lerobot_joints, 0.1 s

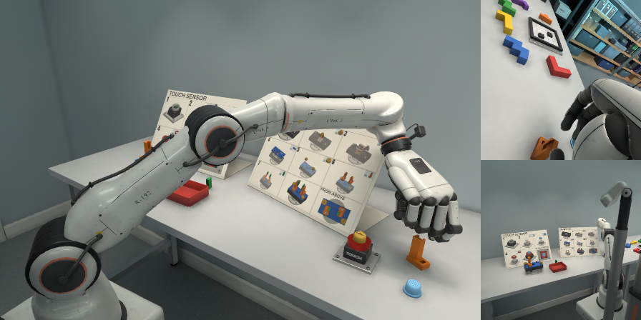R joints 39 49 46 -72 103 61, 541 -569 77, -3 -3 -100, -62 -79 4, 19, tips 24 38 155, 24 95 156, 9 62 105, -14 57 93, -30 55 85. Torso joints 339. Base. Camera -219 -544 521, 80 47 -37, 50 -86 -1
{"j1.pos": 38.7, "j2.pos": 49.3, "j3.pos": 45.7, "j4.pos": -72.0, "j5.pos": 103.5, "j6.pos": 60.5, "grip.pos": 14, "thumb_x.pos": 24.5, "thumb_y.pos": 38.5, "thumb_z.pos": 154.6, "index_x.pos": 24.4, "index_y.pos": 94.8, "index_z.pos": 156.3, "middle_x.pos": 8.9, "middle_y.pos": 62.0, "middle_z.pos": 105.3, "ring_x.pos": -13.8, "ring_y.pos": 56.9, "ring_z.pos": 93.4, "little_x.pos": -30.5, "little_y.pos": 55.4, "little_z.pos": 84.6, "t1.pos": 339.0, "forward.pos": 0.0, "left.pos": 0.0, "turn_left.pos": 0.0}

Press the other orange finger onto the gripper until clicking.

{"j1.pos": 38.6, "j2.pos": 49.9, "j3.pos": 46.7, "j4.pos": -71.4, "j5.pos": 102.3, "j6.pos": 62.9, "grip.pos": 14, "thumb_x.pos": 24.5, "thumb_y.pos": 38.5, "thumb_z.pos": 154.6, "index_x.pos": 24.6, "index_y.pos": 95.2, "index_z.pos": 156.2, "middle_x.pos": 8.8, "middle_y.pos": 62.0, "middle_z.pos": 105.5, "ring_x.pos": -13.8, "ring_y.pos": 57.0, "ring_z.pos": 93.6, "little_x.pos": -30.3, "little_y.pos": 55.4, "little_z.pos": 84.6, "t1.pos": 339.1, "forward.pos": 0.0, "left.pos": 0.0, "turn_left.pos": 0.0}
